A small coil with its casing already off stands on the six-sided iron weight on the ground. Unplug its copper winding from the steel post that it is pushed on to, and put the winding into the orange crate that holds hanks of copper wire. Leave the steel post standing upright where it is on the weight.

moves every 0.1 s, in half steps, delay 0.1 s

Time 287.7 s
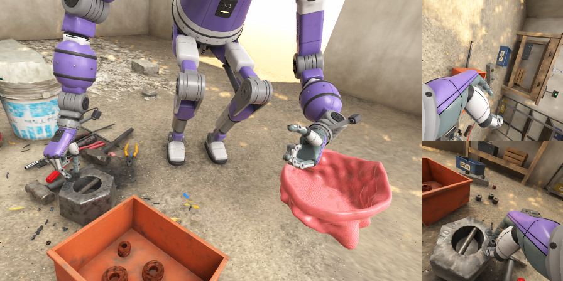C532 R412632393524597492465501406007t515532624i516561625m507546563r490543556e415517442 L556561362415461466505428569035t514488624i515419625m506457574r490460566e595537466

Rm500498507r500497506
Ri500504500m500497506r500497507
Rm499499506r500499506
Rm499501504r500500504
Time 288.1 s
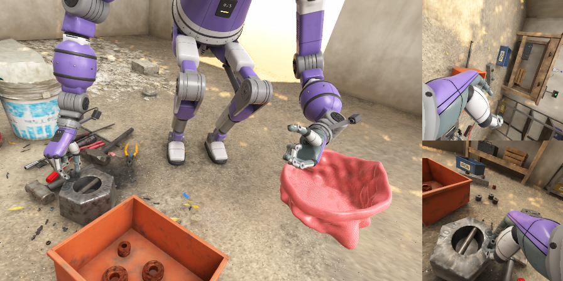C532 R412632393524597492465501406012t515528624i515566625m507543569r490540562e415517442 L556561362415461466505428569035t514488624i515419625m506457574r490460566e595537466

Rt500496501i500503500
R500496500m500500502r500500502
R500490500t500495500i499504500m500500502r500500501
R500482500t500496500
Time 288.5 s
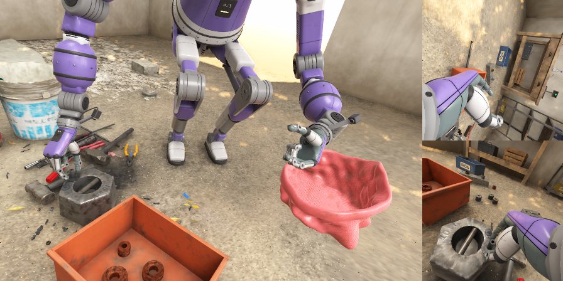C532 R412632393524597492465501406017t515525625i515569625m506544573r490540566e414517443 L556561362415461466505428569035t514488624i515419625m506457574r490460566e595537466

R500470500i500503500m500500501
R500452500t500496500i500504500
R502436499
R511422495t501495500i500504500
